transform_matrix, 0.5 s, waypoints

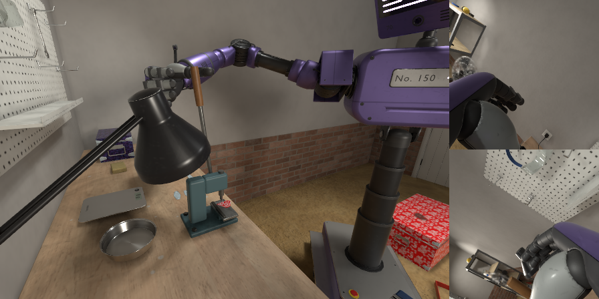R 632 -825 481, 40 91 4, 91 -40 -11, 123, tips 26 7 218, 36 156 220, 7 157 219, -21 158 213, -48 161 189. L 724 3 661, 24 -90 -35, -97 -23 -8, 168, tips 26 19 216, 37 -182 218, 7 -183 219, -22 -184 213, -49 -181 180. Camera 1214 -529 459, -90 -29 -32, -30 95 -1
right matrix: 0.085 0.911 0.402 0.632 -0.078 -0.397 0.915 -0.825 0.993 -0.109 0.038 0.481; gripper: 0.123; thumb: 0.026 0.007 0.218; index: 0.036 0.156 0.220; middle: 0.007 0.157 0.219; ring: -0.021 0.158 0.213; little: -0.048 0.161 0.189
left matrix: 0.007 -0.971 0.240 0.724 -0.361 -0.227 -0.905 0.003 0.933 -0.080 -0.352 0.661; gripper: 0.168; thumb: 0.026 0.019 0.216; index: 0.037 -0.182 0.218; middle: 0.007 -0.183 0.219; ring: -0.022 -0.184 0.213; little: -0.049 -0.181 0.180

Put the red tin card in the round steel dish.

right matrix: 0.085 0.908 0.410 0.620 -0.083 -0.404 0.911 -0.863 0.993 -0.112 0.041 0.478; thumb: 0.027 0.007 0.218; ring: -0.022 0.158 0.213; little: -0.048 0.160 0.189
left matrix: 0.008 -0.971 0.241 0.726 -0.362 -0.227 -0.904 0.003 0.932 -0.080 -0.353 0.659; thumb: 0.026 0.018 0.216
